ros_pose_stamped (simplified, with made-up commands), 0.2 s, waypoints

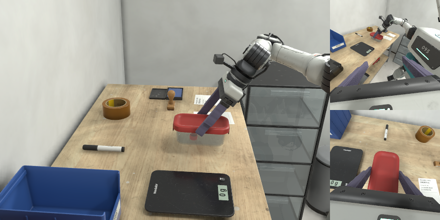R 335 -502 986, 39 -40 -83, -71 -70 0, 97. L 408 58 1158, -31 -82 -49, -94 19 29, 128. Camera 1008 134 1464, -58 -69 -43, -77 64 0
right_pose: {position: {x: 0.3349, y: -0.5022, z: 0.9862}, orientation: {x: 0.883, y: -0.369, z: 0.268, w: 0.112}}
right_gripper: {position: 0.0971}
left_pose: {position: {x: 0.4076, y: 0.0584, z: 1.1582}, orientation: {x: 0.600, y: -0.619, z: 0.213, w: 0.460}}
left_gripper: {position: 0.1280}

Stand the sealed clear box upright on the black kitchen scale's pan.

right_pose: {position: {x: 0.3612, y: -0.4846, z: 0.9901}, orientation: {x: 0.884, y: -0.368, z: 0.266, w: 0.112}}
right_gripper: {position: 0.0868}
left_pose: {position: {x: 0.4078, y: 0.0584, z: 1.1579}, orientation: {x: 0.600, y: -0.618, z: 0.213, w: 0.460}}
